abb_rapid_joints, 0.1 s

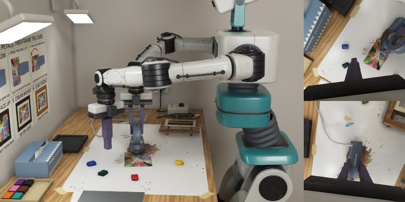R joints 92 19 -105 91 92 -75 -25, 458 -50 80, 0 0 -100, -99 -13 0, 29. L joints 88 26 -99 76 -89 80 7, 541 142 83, 0 0 -100, -69 -72 0, 0. Torso joints 334. Base. Camera 231 1567 617, 10 -97 -24, -100 -10 -1
T_ROB_R: MoveAbsJ [92.4,18.6,-105.4,91.5,92.0,-75.1,-25.0], vmax, fine, tool0;
T_ROB_R: g_MoveTo 29.2;
T_ROB_L: MoveAbsJ [87.9,25.8,-98.8,76.4,-89.4,80.0,6.8], vmax, fine, tool0;
T_ROB_L: g_MoveTo 0.0;
Set_torso [334.2];
Set_base [0.0,0.0,0.0];

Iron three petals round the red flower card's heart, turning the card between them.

T_ROB_R: MoveAbsJ [91.6,18.4,-105.7,91.0,91.4,-74.7,-25.2], vmax, fine, tool0;
T_ROB_R: g_MoveTo 0.0;
T_ROB_L: MoveAbsJ [87.8,25.7,-98.9,76.3,-89.5,79.9,6.7], vmax, fine, tool0;
Set_torso [335.1];
Set_base [-0.2,0.0,0.0];
